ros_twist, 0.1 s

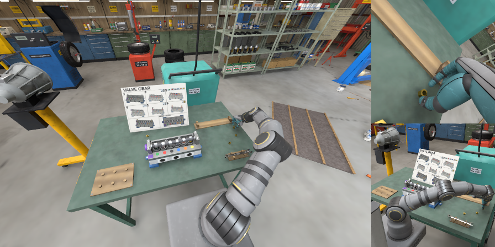R 538 -355 25, 0 1 -100, 100 4 0, 13, tips 13 21 104, 13 57 105, 5 36 62. Base. Camera 19 137 652, 70 -18 -70, -24 -97 0

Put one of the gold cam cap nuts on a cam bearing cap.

twist: {linear: {x: 0.002, y: -0.001, z: -0.007}, angular: {x: 0.00, y: 0.00, z: 0.00}}
gripper: {position: 0.006}
thumb: {thumb_x: 0.000, thumb_y: 0.015, thumb_z: 0.000}
index: {index_x: 0.000, index_y: -0.013, index_z: 0.000}
middle: {middle_x: 0.000, middle_y: 0.000, middle_z: 0.000}
cmd_vel: {linear: {x: 0.000, y: 0.000}, angular: {z: 0.00}}
